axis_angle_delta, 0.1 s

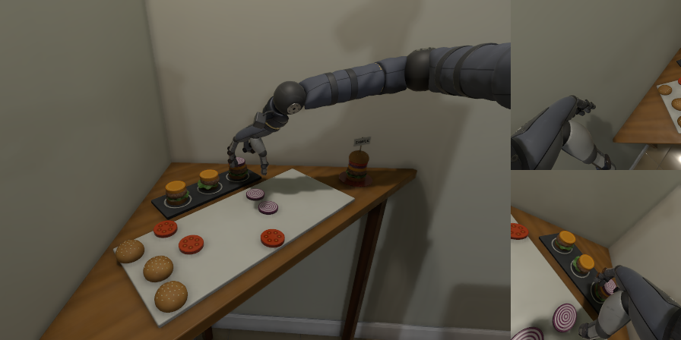R 596 -358 83, 1 -1 -100, 99 -13 1, 80, tips 15 -1 124, 24 94 125, 6 94 126, -10 41 66, -21 39 59. L 586 228 325, 0 0 -100, -100 0 0, 96, tips 15 12 123, 21 -106 124, 4 -106 125, -13 -107 122, -28 -104 102. Camera 292 272 443, 36 -80 -47, -91 -40 -1

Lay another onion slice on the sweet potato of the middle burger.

right position: -2.4 2.0 -1.6; rotation: 0.00 0.00 -1.00 2.0; gripper: 8.0; thumb: 0.0 0.0 0.0; index: 0.0 0.1 0.1; middle: 0.0 0.0 0.0; ring: 0.0 0.0 0.0; little: 0.0 0.0 0.0
left position: 0.0 0.0 0.0; rotation: 0.15 -0.25 0.96 0.1
